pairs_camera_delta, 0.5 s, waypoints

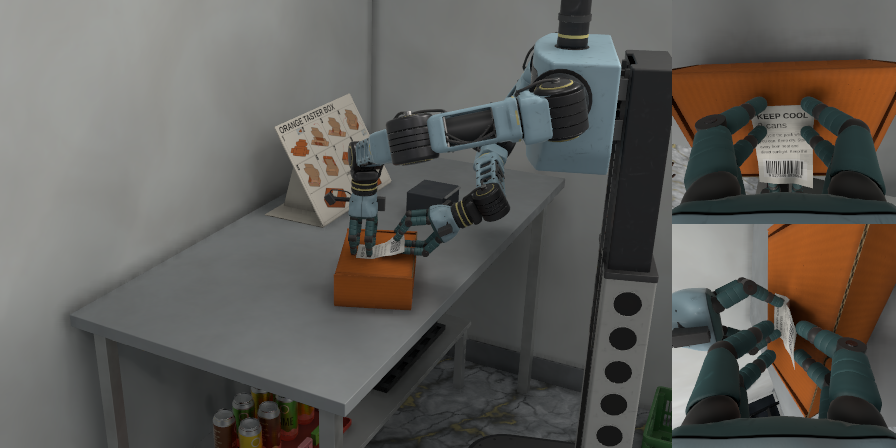R 156 35 2010, -87 38 31, 48 80 36, 21, tips 19 -18 132, 19 20 131, -19 18 132, -19 -17 131. L 63 50 2032, -1 92 38, 16 -38 91, 34, tips 19 25 131, 19 -25 131, -19 -28 131, -19 28 131. Base. Camera 922, 0 -92 -38

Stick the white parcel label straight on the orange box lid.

R: position x=+12 y=+0 z=-3 rotation rx=-0.1 ry=-0.1 rz=-0.3 grip=-2 thumb thumb_x=+0 thumb_y=+0 thumb_z=+0 index index_x=+0 index_y=-3 index_z=+0 middle middle_x=+0 middle_y=-4 middle_z=-3 ring ring_x=+0 ring_y=+0 ring_z=+0 | L: position x=+0 y=+5 z=+1 rotation rx=-0.2 ry=-0.2 rz=+0.1 grip=+1 thumb thumb_x=-1 thumb_y=+1 thumb_z=+0 index index_x=+0 index_y=+0 index_z=+0 middle middle_x=+0 middle_y=+3 middle_z=+0 ring ring_x=+0 ring_y=+0 ring_z=+1 | base forward=+0 left=+0 turn_left=+0.0
